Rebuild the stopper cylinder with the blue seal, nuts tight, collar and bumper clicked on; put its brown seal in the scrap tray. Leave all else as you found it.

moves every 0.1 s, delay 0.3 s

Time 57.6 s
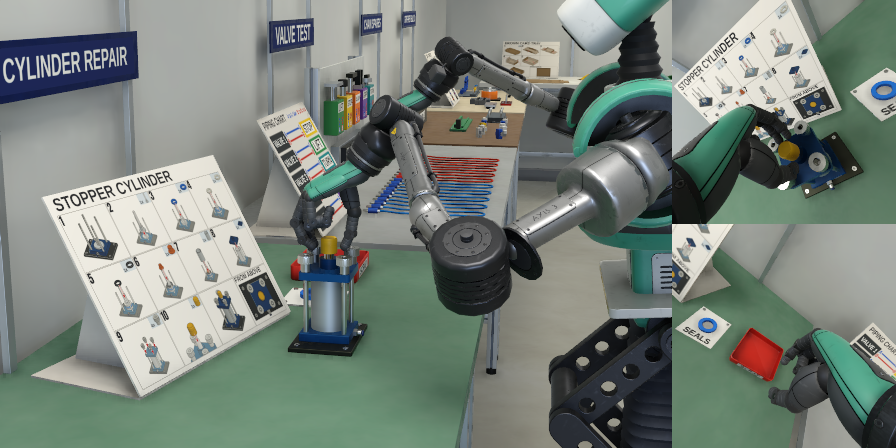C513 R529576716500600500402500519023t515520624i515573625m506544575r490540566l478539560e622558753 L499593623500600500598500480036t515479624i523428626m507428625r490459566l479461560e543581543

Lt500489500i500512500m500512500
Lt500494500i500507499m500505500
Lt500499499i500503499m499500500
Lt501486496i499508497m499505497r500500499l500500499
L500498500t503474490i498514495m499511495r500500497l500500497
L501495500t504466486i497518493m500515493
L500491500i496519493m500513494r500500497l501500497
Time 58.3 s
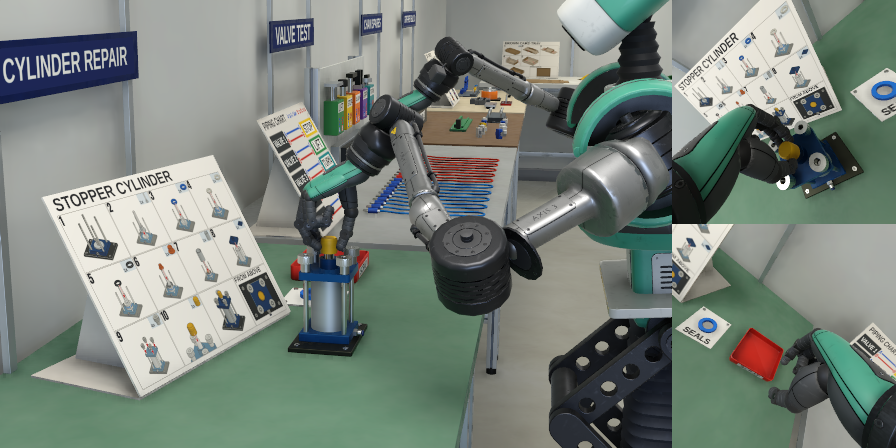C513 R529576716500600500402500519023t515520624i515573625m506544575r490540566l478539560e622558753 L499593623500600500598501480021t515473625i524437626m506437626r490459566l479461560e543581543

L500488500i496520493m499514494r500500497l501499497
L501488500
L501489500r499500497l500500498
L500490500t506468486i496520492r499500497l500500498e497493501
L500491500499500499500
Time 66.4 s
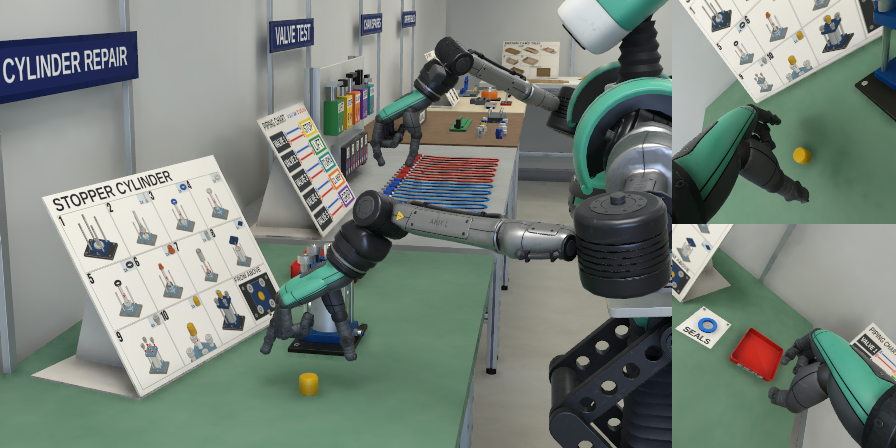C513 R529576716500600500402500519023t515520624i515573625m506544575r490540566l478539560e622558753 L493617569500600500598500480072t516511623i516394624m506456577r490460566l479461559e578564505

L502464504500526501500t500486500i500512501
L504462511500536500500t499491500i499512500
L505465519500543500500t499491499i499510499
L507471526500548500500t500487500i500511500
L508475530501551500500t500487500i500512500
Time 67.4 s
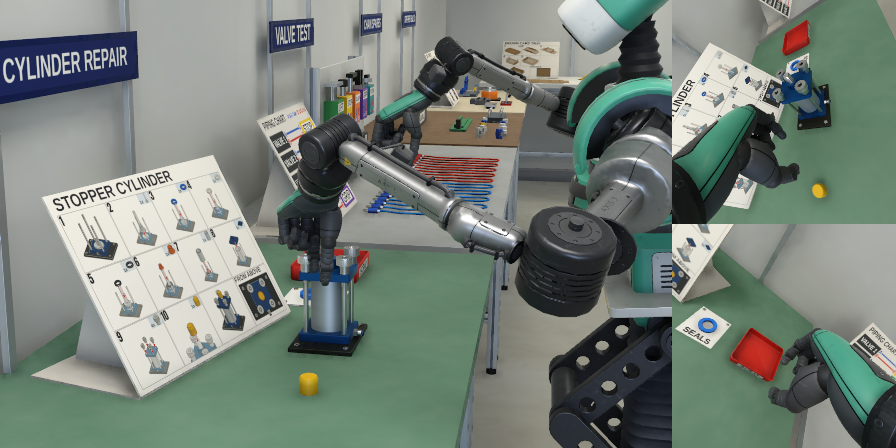C513 R529576715500600500402500519023t515520624i515573625m506544575r490540566l478539560e622558753 L497592585500600500519500402023t515479625i515425625m506457574r490460566l479461559e565571513

L510495535500551500500t500501500i500500501m500500501r500500501l500500501e465477542
L509498535499551500500t500496499i500504499m500501500r500500499l500500499e469466539
L509501533499550500500t500501500i500501500r500500499e473463540
L509502531500549500500t500496500i500505499m500500499e479464541
L506509522500542500500t501493499i501508499m500500497r500500497l501499498e486468534
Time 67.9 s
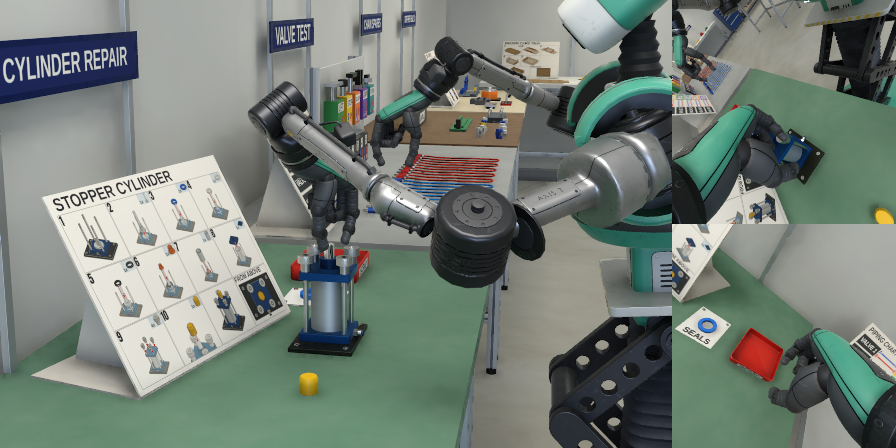C513 R529576716500600500402500519023t515520624i515573625m506544575r490540566l478539560e622557753 L502587603499600500431500428022t515479624i515427626m506456574r490460566l478461560e543570537

L503518511500533500500t501489498i501511498m500500497l501499497e493477523
L501523502500521500500t499502501i499497501m500500501r500500501l500500501e497486511
L500521500500509500500t499506501l500500502e500492503
L500514499i499493501e500497500
L500505500l500500501
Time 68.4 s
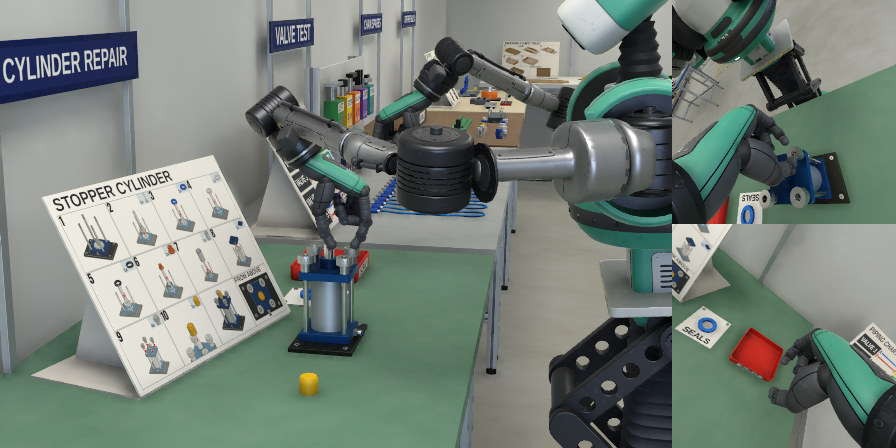C513 R529576716500600500402500519023t515520624i515573625m506544575r490540566l478539560e622558753 L505592615500600500400500495007t516470623i516438624m506457571r490460563l479460557e533553555

hold
hold
Lt500499500
Lt500494500i500506500
Lt500492500i500508500e500495500
Lt500495499i500505499l500500499
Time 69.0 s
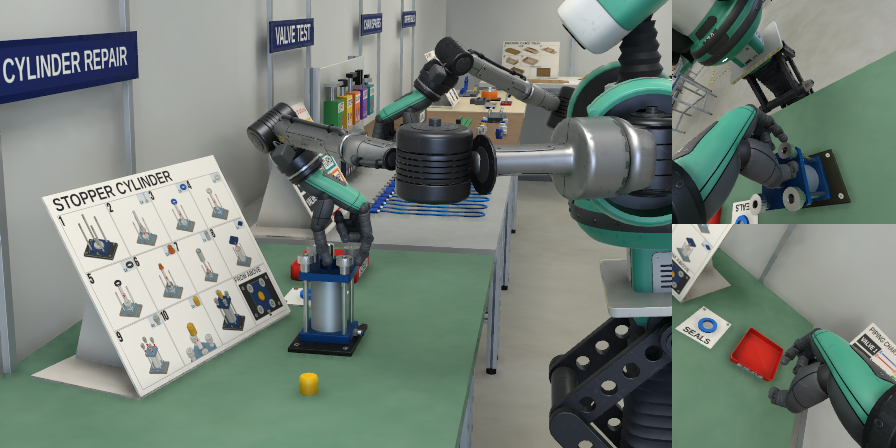C513 R529576716500600500402500519023t515520624i515573625m506544575r490540566l478539560e622558753 L505597614500600500400500499018t515477624i515430625m506457574r490460566l478461560e532551556

L500499500501498501500t501491497i502509497m500500497r500500497l501500497e501494496
L500500500501493500500t501486496i502515495e501496494
L500499500500485500500t501486496m500500497r500500497
L500499500500467500500i502514496m500500497r500500497l501500498
L500500500500450500500t502486496i502515496m500500497l500500498
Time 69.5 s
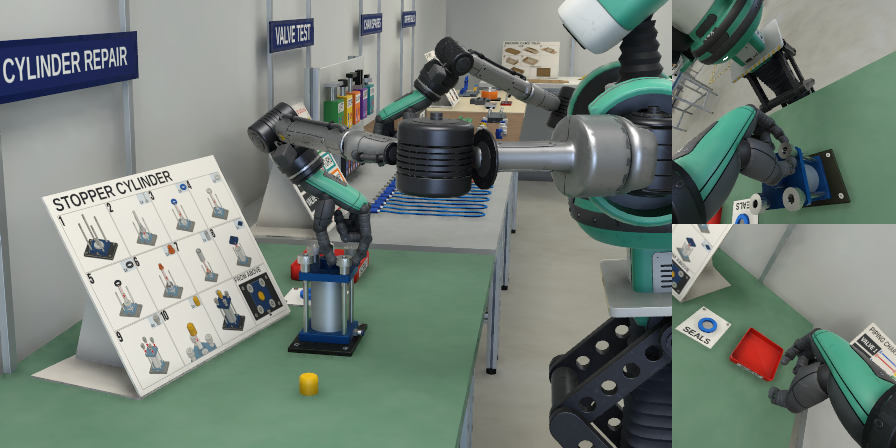C513 R529576716500600500402500519023t515520624i515573625m506544575r490540566l478539560e622557753 L505597614500600500400500497009t515470623i516435625m506457572r490460564l479461558e533549556

L500499500501441500500m500500497r500500497l500500498
L499499500501439500500t502487496m500500497r500500497l500500498
L499500500501439500500e528496452
L499500500501440500500m500500497r500499497l500499498
L499499500501444501500
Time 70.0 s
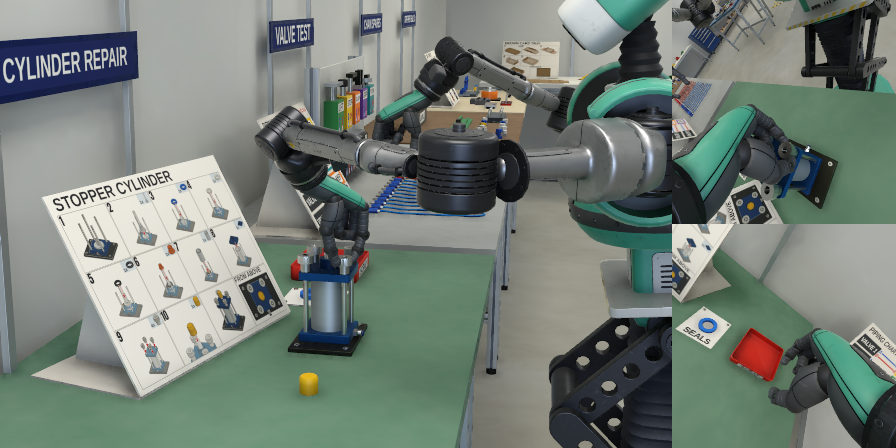C513 R529576715500600500402500519023t515520624i515573625m506544575r490540566l478539560e622558753 L505597614500600499431499427008t515469623i515435625m506457568r490460560l479461555e538551540

L499499500501449501500
L498500499501452501500t500487496m500499498r499499499l500499499
L498500499501454500500e510490491
L499499499501455500500
L498500499500454500500t499486496m500499500r500499499l500499499e497490503
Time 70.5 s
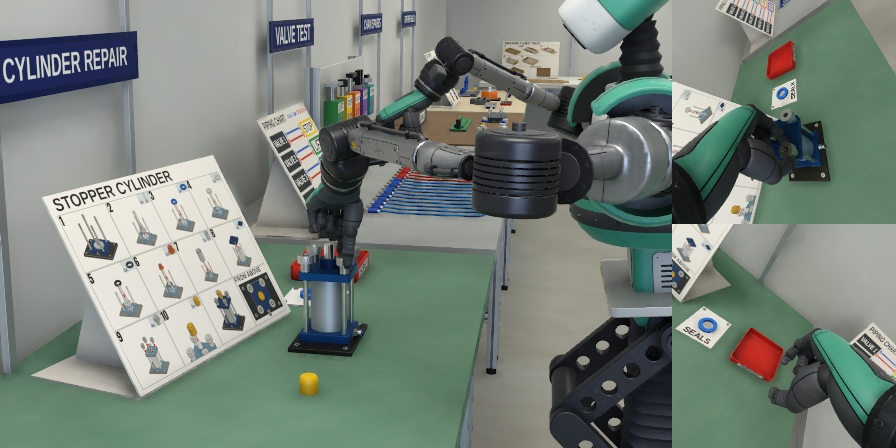C513 R530576716500600500402500519023t515520624i515573625m506544575r490540566l478539560e622558753 L505597615500600499526499404008t516469623i515435625m507457564r491459557l479460552e552548521

L498500499500453500500
L498499499499451501500
L498500498499446500500e474490533
L498500498500442500500
L499500499500440500500e470493551
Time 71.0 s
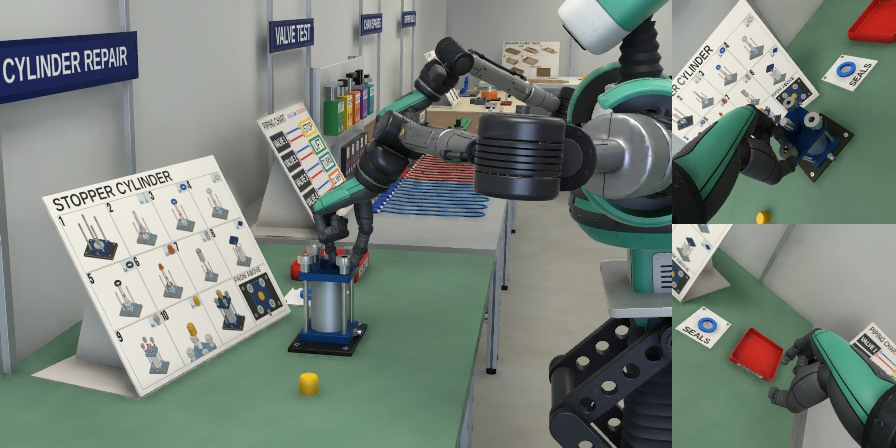C513 R530576716500600500402500519023t515520624i515573625m506544575r490540566l478539560e622558753 L505597615501600501590500456009t516470624i515436625m507455563r490458556l478458551e552544520

L499500499499439500500e473493555
L500500499499439499500e481479554
Re500501500 L501500499499440499500e490466554
L501500499499440499500e498461553
L500500499499446499500e504465544
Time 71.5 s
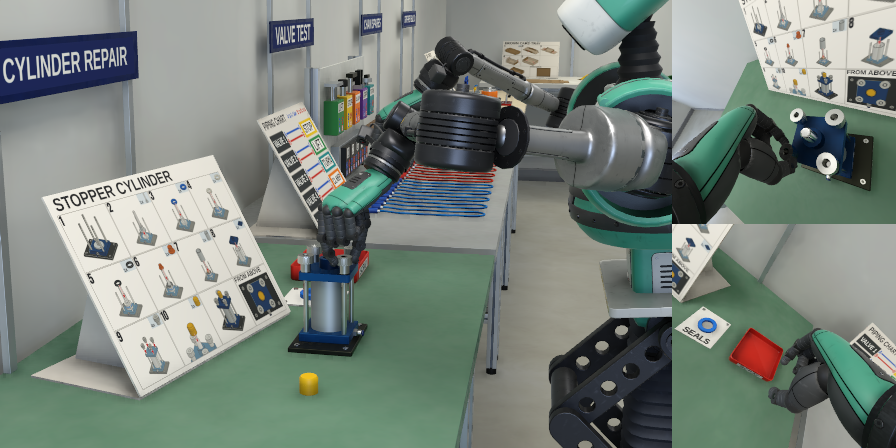C513 R529576716500600500402500519023t515520624i515573625m506544575r490540566l478539560e622558753 L505597615500600501581500558010t515471624i515438625m507455563r490458556l478458551e538539542

L500499499500468500500
hold
Lt503483495i502512496r500499500
L501500499500500499500
L501500499500502499500t502489497i501508498e502495501
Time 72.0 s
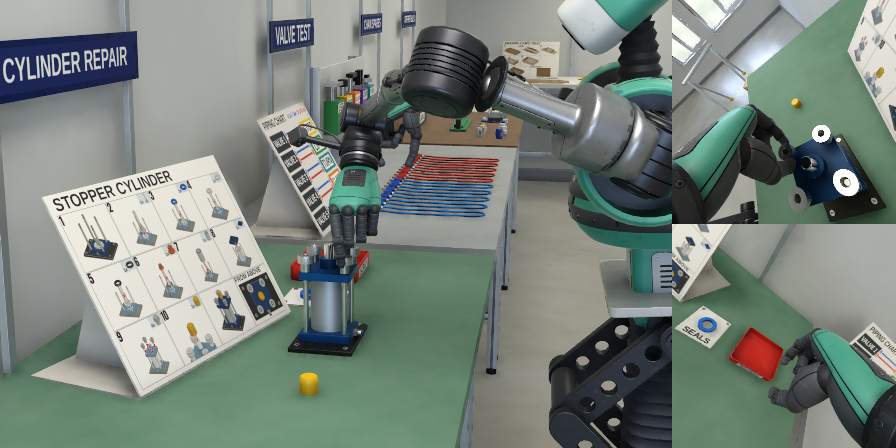C513 R529576716500600500402500519023t515520624i515573625m506544575r490540566l478539560e622558753 L505597615499600500512500599010t513471624i515437625m507455563r490458556l478458551e536524565

L501499499500507499500t500497500i500502500r500501500e505488500
L501498499500518499500t500501500i500499500e507484497
L500497499500537499500t499501500i500499500
L501496499500553500500t499501499i500498499
L501496499500560500500t499501500i500497500
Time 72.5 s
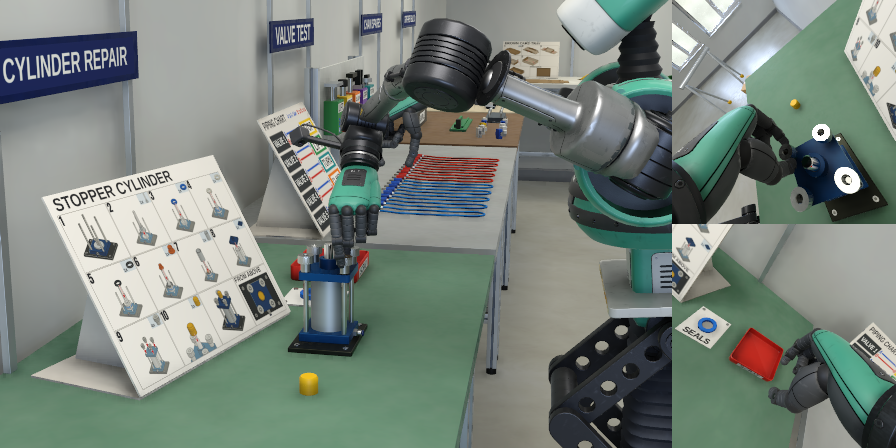C513 R529576716500600500402500519023t515520624i515573625m506544575r490540566l478539560e622558753 L505597615499600500519500598012t514472624i515436625m507455563r490458556l478458551e537522566

L501497499500561500500t499501499
L501499499500561499500e519507444
L501500500500561499500
L501500500500560500500t501500500i500499500m500501504r500501504l500501503e524518447
L501499500501557500500m500500506
